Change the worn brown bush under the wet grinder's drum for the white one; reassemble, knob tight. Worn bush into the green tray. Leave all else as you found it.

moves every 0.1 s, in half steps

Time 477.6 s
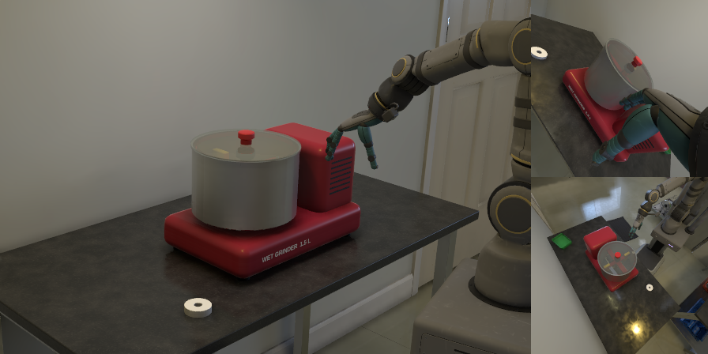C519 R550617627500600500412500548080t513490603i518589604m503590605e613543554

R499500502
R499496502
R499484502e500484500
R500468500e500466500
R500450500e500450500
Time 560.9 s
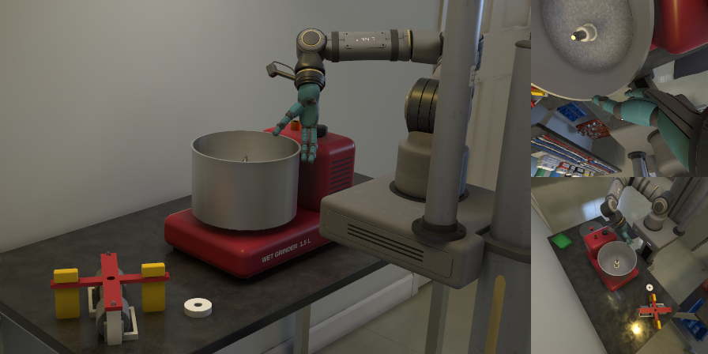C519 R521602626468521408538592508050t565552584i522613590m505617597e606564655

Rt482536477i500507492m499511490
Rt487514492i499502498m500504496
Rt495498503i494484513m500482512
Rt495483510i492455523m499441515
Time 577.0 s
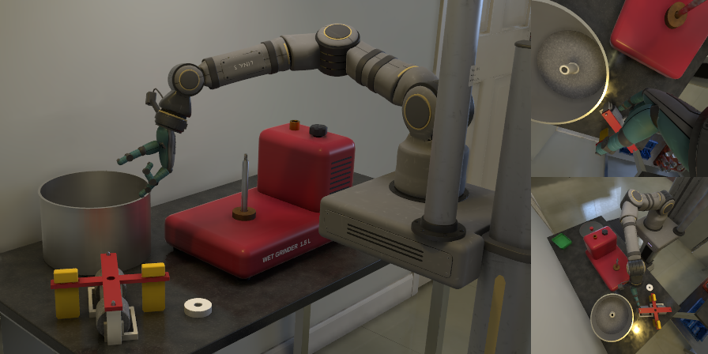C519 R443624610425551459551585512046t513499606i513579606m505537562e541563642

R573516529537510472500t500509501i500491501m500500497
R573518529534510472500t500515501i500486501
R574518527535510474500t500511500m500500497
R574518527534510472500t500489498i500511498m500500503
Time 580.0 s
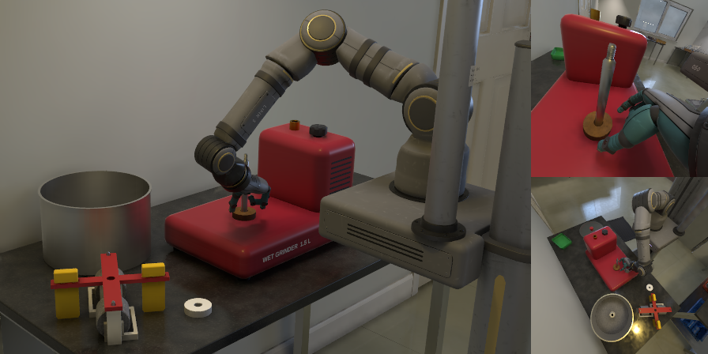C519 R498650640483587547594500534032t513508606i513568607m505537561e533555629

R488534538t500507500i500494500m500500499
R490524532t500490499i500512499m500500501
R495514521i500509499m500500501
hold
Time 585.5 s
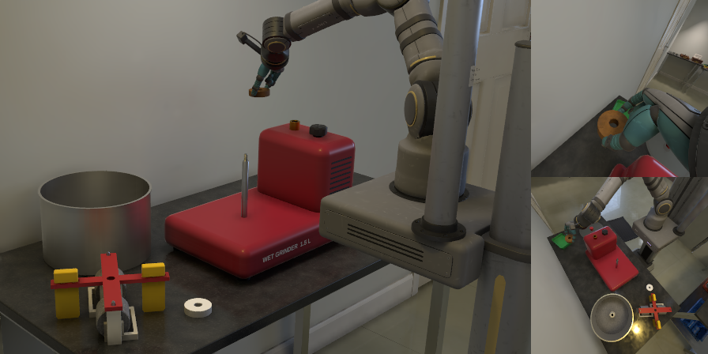C519 R502602719457587524550500587029t510511605i512567605m505538553e571535642

R512498606500472503500
R507496581502478501500t504534490
R504498554502486501500
hold
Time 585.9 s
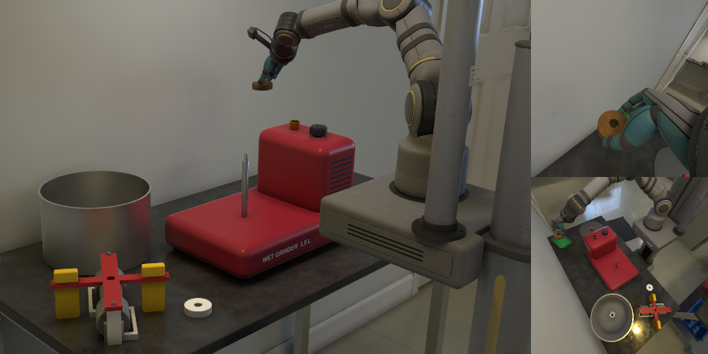C519 R503601734454587519537500593029t510510605i512567605m505538553e574543649

R500500510
hold
hold
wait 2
Rt505535490
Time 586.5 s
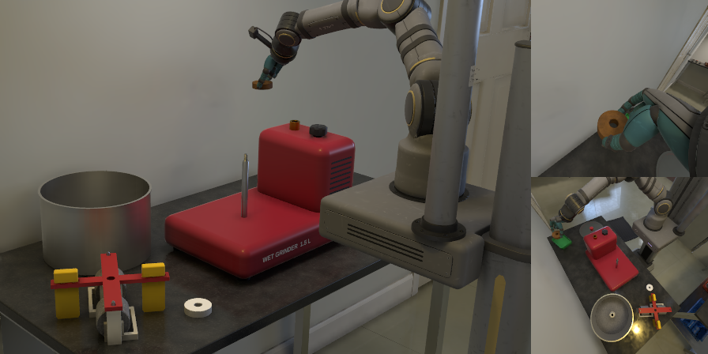C519 R503601736453587518536500593029t510510604i512567605m505538553e574544650

hold
hold
hold
hold
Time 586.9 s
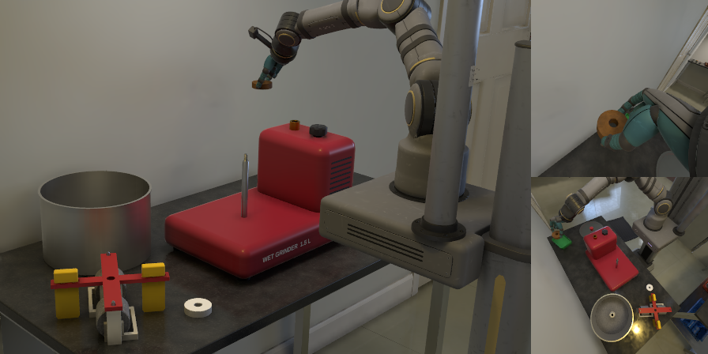C519 R503601736453587518536500593029t512510605i512567605m505538553e574544650

R498500499
hold
hold
hold
B500499500
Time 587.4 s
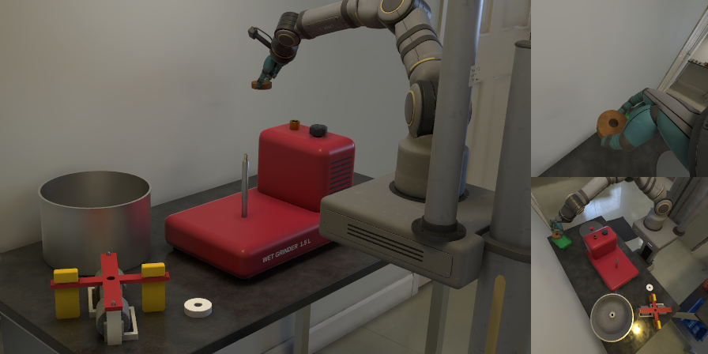C519 R503601736453587518536500593029t512510605i512567605m505538553e574544650

B500493500
B500480500
B500465500
R507500505 B500452500
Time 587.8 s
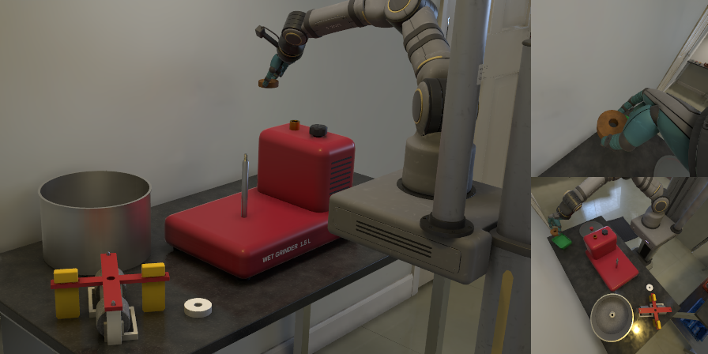C519 R509601742453587518536499593029t512510605i512567605m505538553e579544655

B500442499
B500437499
B500435499
B501438500
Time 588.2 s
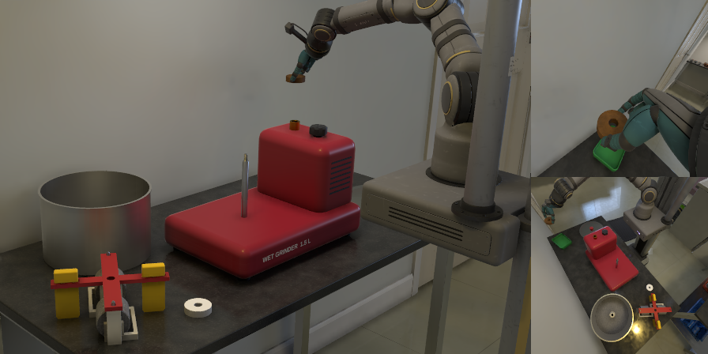C519 R528601761453587518536500593029t512510605i512567605m505538553e596544673

B501445500
B500455500
B500468500
B500482500
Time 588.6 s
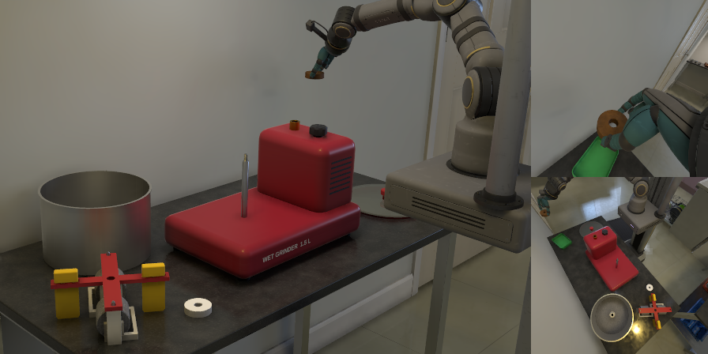C519 R540601774453586518536500593029t512510605i512567605m505538553e609544687

hold
hold
hold
hold
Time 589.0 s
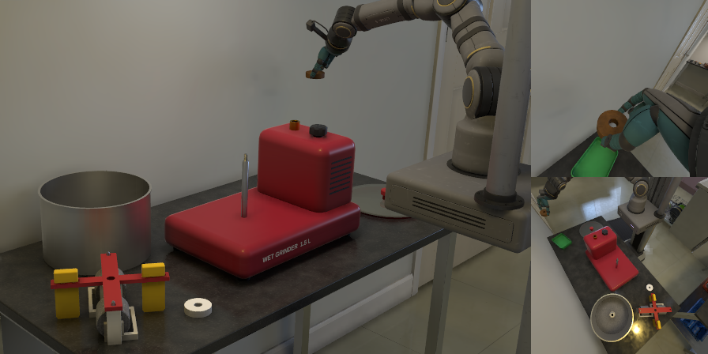C519 R539601774453587518536500593029t512510605i512567605m505538553e610544688

R502502501
R500518500
R500538500
R500566500
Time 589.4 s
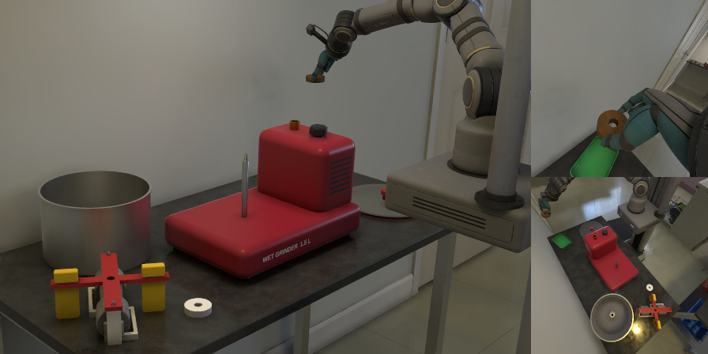C519 R539605774453587518536500593029t512510605i512567605m505538553e610545688

R500586500
R500604500
R502616501
R500622500
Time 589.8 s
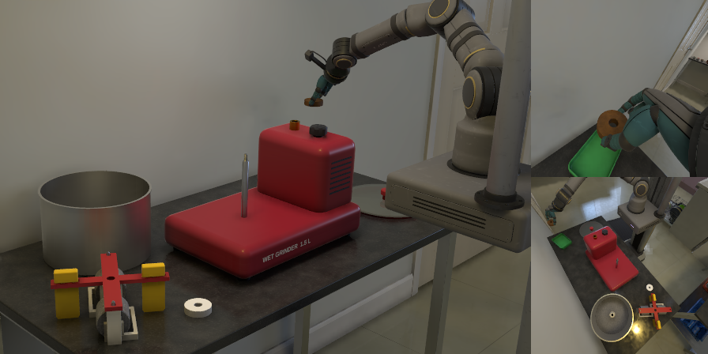C519 R539621774453587518536500593029t512510605i512567605m505538553e607551691

R502622501
R502622501
R502620501
R502612501
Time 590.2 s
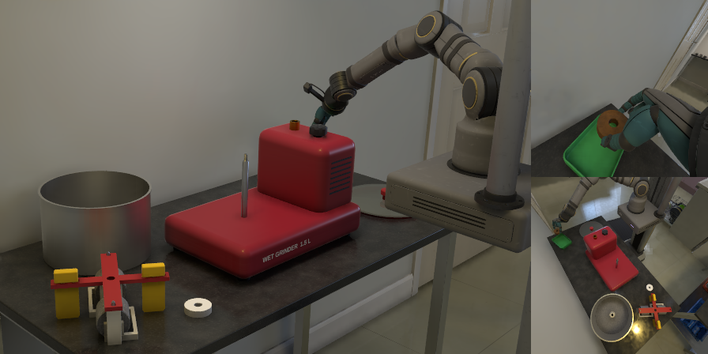C519 R540642774453587518536500593029t512510605i512567605m505538553e602562694

R500600500
R502576501
R500556500
R502530501
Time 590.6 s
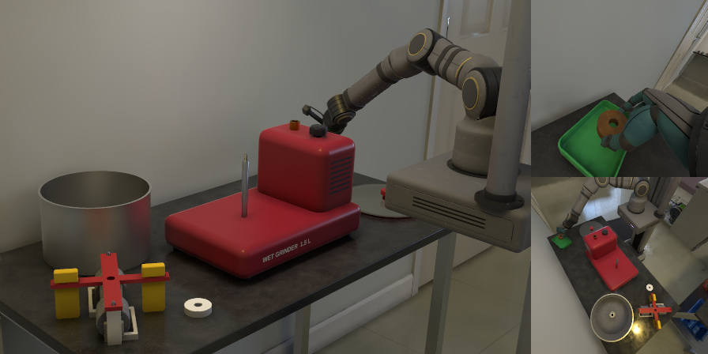C519 R540658774453587518536500593029t512510605i512567605m505538553e599572696

R500514500500498500500
hold
hold
hold
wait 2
